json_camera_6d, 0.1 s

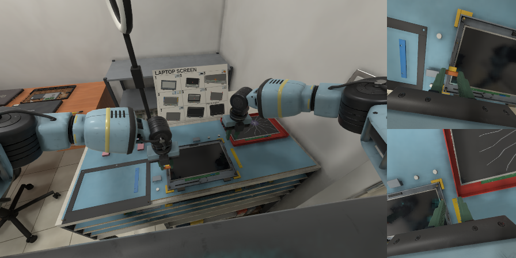R 180 35 685, 0 70 71, 98 -14 15, 29. L -110 153 602, -1 71 71, 98 -14 15, 29. Base. Head -8 45. Camera 588, 0 -71 -71
{"right": {"position": [0.180, 0.035, 0.685], "rotation": [-0.205, -0.695, 0.689, 0.979, -0.144, 0.146], "gripper": 0.029}, "left": {"position": [-0.110, 0.153, 0.602], "rotation": [-0.204, -0.694, 0.690, 0.979, -0.140, 0.149], "gripper": 0.029}, "base": [0.000, 0.000, 0.000], "head": [-0.140, 0.784]}

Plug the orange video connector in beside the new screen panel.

{"right": {"position": [0.180, 0.035, 0.685], "rotation": [-0.205, -0.695, 0.689, 0.979, -0.144, 0.146], "gripper": 0.029}, "left": {"position": [-0.058, 0.160, 0.590], "rotation": [-0.208, -0.693, 0.690, 0.978, -0.142, 0.152], "gripper": 0.000}, "base": [0.000, 0.000, 0.000], "head": [-0.143, 0.785]}
